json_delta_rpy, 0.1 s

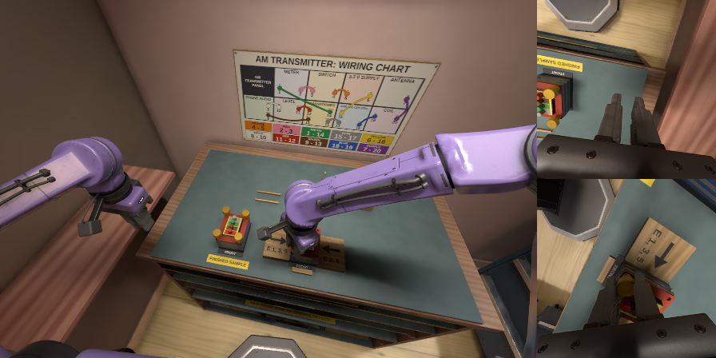R 385 -42 106, 0 0 -100, 82 57 0, 23. L 370 340 201, 0 0 -100, 10 100 0, 17. Base. Head 5 48. Camera 129 8 663, 67 6 -74, 9 -100 0

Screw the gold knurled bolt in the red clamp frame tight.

{"right": {"grip": 0.00}}
